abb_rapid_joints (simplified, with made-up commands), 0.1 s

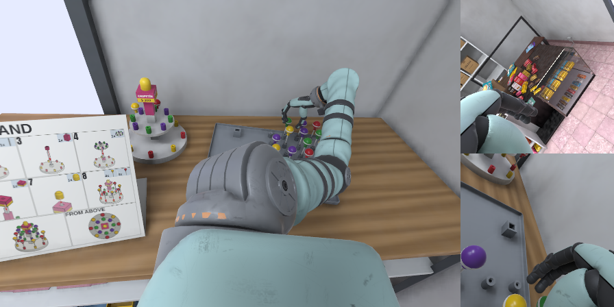R joints -39 37 103 67 107 -115 -19, -149 -736 118, 1 0 -100, 80 -59 1, 33, tips 12 16 105, 20 62 106, 5 62 106. L joints 106 93 -55 112 135 -113 84, 414 292 457, 1 0 -100, -100 0 -1, 81, tips 13 10 103, 18 -89 104, 3 -90 105. Torso joints 281. Base. Head -85 44. Camera 41 -83 563, 1 -72 -69, -99 -9 9
T_ROB_R: MoveAbsJ [-39.0,36.8,103.4,66.8,106.6,-114.8,-18.7], v10, fine, tool0;
T_ROB_R: g_MoveTo 33.3;
T_ROB_R: Set_thumb [12.4,16.1,104.8];
T_ROB_R: Set_index [20.0,62.1,105.9];
T_ROB_R: Set_middle [5.2,62.0,105.8];
T_ROB_L: MoveAbsJ [106.2,93.2,-55.3,112.2,134.7,-113.3,84.1], v10, fine, tool0;
T_ROB_L: g_MoveTo 80.6;
T_ROB_L: Set_thumb [12.7,10.3,103.3];
T_ROB_L: Set_index [17.8,-89.0,104.3];
T_ROB_L: Set_middle [3.5,-89.5,105.2];
Set_torso [280.8];
Set_base [0.0,0.0,0.0];
Set_head [-84.8,43.6];

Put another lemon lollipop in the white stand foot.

T_ROB_R: MoveAbsJ [-38.9,36.9,103.2,67.0,106.1,-114.7,-18.7], v20, fine, tool0;
T_ROB_R: g_MoveTo 33.4;
T_ROB_R: Set_thumb [12.5,15.9,104.8];
